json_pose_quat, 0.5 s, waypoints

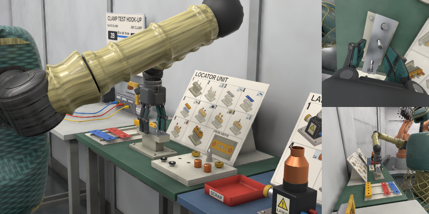R 657 32 92, -1 0 -100, 99 -17 -1, 58. Camera -411 -1201 520, 65 73 -21, 74 -67 0
{"arm": {"position": [0.657, 0.032, 0.092], "rotation": [0.003, -0.765, -0.644, 0.003], "gripper": 0.058}}

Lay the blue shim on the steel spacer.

{"arm": {"position": [0.656, 0.037, 0.148], "rotation": [0.002, -0.765, -0.644, 0.002]}}
